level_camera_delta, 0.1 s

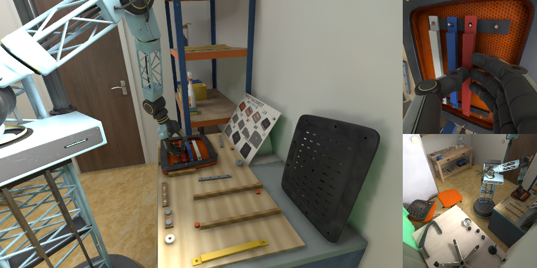R -144 527 944, 34 94 6, -92 35 -18, 0, tips 0 -13 176, 30 10 178, 0 10 178, -30 10 178. Base. Camera 588, -2 43 90, 100 5 0

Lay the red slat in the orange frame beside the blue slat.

R500505500500500500499t500511496i500495498m500496498r500495498 B500500500
